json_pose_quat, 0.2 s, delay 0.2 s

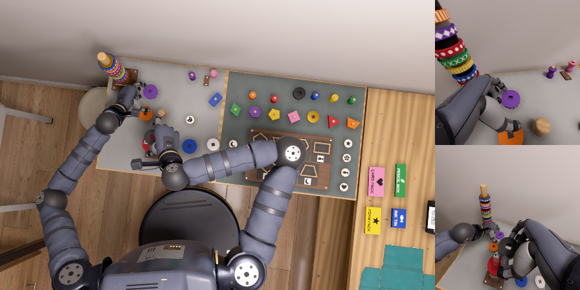R 458 17 277, 12 47 -87, 97 -23 1, 26, tips 16 19 107, 16 75 107, 6 45 63, -10 42 56, -22 42 51. L 631 61 51, 1 -49 -87, -100 -3 1, 49, tips 15 -3 125, 15 -90 126, 6 -43 74, -10 -40 65, -21 -39 59. Base. Camera 333 -174 1458, 7 -1 -100, -9 -100 0
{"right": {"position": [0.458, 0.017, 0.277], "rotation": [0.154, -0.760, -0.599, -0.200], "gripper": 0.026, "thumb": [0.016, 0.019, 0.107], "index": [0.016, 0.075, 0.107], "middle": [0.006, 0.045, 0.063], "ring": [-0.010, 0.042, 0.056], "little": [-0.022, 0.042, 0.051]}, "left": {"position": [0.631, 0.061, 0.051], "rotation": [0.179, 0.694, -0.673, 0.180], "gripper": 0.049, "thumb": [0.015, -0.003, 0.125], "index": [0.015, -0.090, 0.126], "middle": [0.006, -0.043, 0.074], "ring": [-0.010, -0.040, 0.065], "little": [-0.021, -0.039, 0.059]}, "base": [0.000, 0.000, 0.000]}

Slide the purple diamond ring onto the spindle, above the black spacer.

{"right": {"position": [0.448, 0.043, 0.279], "rotation": [0.156, -0.754, -0.606, -0.200], "gripper": 0.011, "thumb": [0.016, 0.027, 0.105], "index": [0.017, 0.067, 0.105], "middle": [0.006, 0.045, 0.062], "little": [-0.021, 0.042, 0.051]}, "left": {"position": [0.661, 0.048, 0.030], "rotation": [0.159, 0.759, -0.599, 0.200], "index": [0.015, -0.091, 0.126], "middle": [0.007, -0.043, 0.073]}}
